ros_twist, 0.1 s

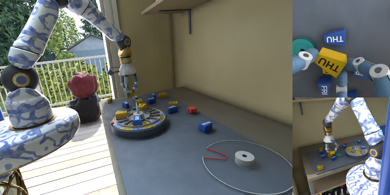R 507 -2 93, 0 1 -100, 68 73 0, 32, tips 0 -46 146, 10 7 146, -10 7 145. Base. Camera 44 -768 318, 57 77 -29, 78 -62 -10

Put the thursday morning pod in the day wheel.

twist: {linear: {x: -0.031, y: -0.263, z: 0.066}, angular: {x: 0.00, y: 0.03, z: -1.02}}
gripper: {position: 0.017}
thumb: {thumb_x: 0.000, thumb_y: 0.000, thumb_z: 0.000}
index: {index_x: 0.000, index_y: 0.000, index_z: 0.000}
middle: {middle_x: 0.000, middle_y: 0.000, middle_z: 0.000}
cmd_vel: {linear: {x: 0.000, y: 0.000}, angular: {z: 0.00}}
